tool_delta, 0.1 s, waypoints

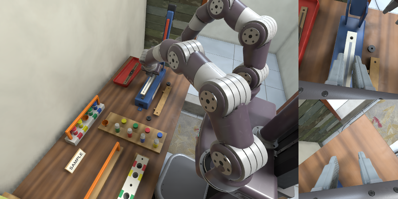R 244 647 859, 20 92 34, 68 12 -73, 42. L 73 612 747, 21 81 54, 93 0 -36, 21. Base. Camera 730, 6 75 66, 100 -8 0

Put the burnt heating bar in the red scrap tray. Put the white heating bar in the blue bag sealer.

R500500501501500499500 L501501505500500501479 B500500500
